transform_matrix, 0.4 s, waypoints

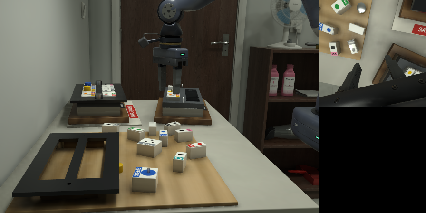R 530 -148 131, 0 0 -100, 52 -85 0, 56. Base. Camera 664 823 308, -11 -97 -23, -99 10 2
matrix: 0.852 0.523 -0.003 0.530 0.523 -0.852 0.002 -0.148 -0.002 -0.003 -1.000 0.131; gripper: 0.056
base: 0.000 0.000 0.000

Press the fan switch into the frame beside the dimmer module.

matrix: 0.998 0.067 -0.001 0.555 0.067 -0.998 0.009 -0.037 0.000 -0.009 -1.000 0.122
